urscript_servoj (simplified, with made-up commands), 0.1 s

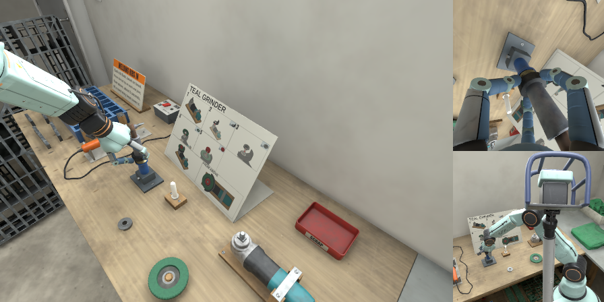R joints -41 33 95 -44 33 77, 487 351 127, 42 -1 -91, 91 -3 42, 41, tips 0 -22 142, 29 12 145, -28 15 145. Torso joints 249. Base. Camera 277 -270 664, 54 53 -66, 71 -70 1
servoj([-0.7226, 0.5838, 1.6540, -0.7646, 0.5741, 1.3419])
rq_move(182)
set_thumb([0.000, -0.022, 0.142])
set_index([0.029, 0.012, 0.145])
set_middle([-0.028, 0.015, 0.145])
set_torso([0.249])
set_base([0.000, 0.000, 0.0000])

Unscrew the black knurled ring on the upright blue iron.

servoj([-0.6605, 0.5276, 1.7495, -0.6408, 0.3852, 0.8634])
rq_move(209)
set_thumb([0.000, -0.005, 0.133])
set_index([-0.010, -0.004, 0.122])
set_middle([0.009, -0.004, 0.122])
set_base([0.000, 0.000, -0.0004])
